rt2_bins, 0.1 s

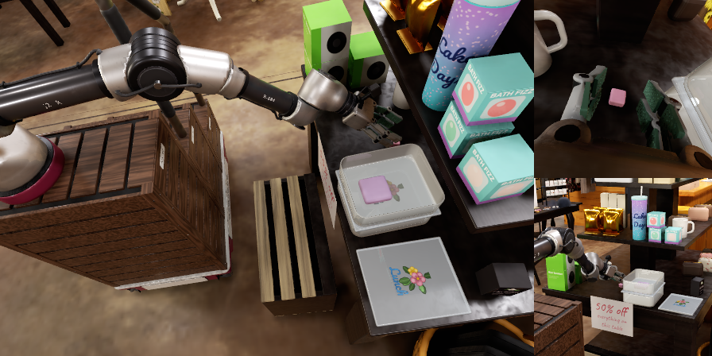R 229 866 64, 27 77 -58, 94 -33 0, 56. Camera 755 559 794, -52 -6 -85, 12 98 -14

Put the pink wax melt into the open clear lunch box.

0 129 132 122 128 127 131 127
